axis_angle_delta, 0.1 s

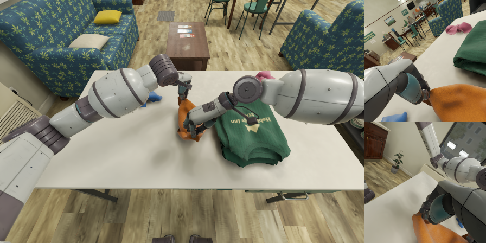R 491 -51 916, -3 18 -98, -12 98 19, 0, tips 19 51 153, 31 62 155, 6 61 153. L 724 -8 893, 2 -1 -100, -90 43 -2, 0, tips 21 -47 153, 30 -63 155, 6 -61 154. Base. Head 0 55. Camera 192 0 1423, 57 0 -82, 0 -100 0

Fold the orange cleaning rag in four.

right position: 0.5 -0.2 1.8; rotation: 0.33 0.08 0.94 4.6; thumb: 0.5 1.7 -0.6; index: -0.2 -1.3 -0.5; middle: 0.0 -0.3 -0.2
left position: 2.1 -0.4 2.8; rotation: 0.12 0.15 0.98 3.9; thumb: 0.3 -1.8 -0.6; index: 0.0 1.3 -0.5; middle: 0.0 0.3 -0.1
base: 0.0 0.0 0.0
head: 0.0 -0.1
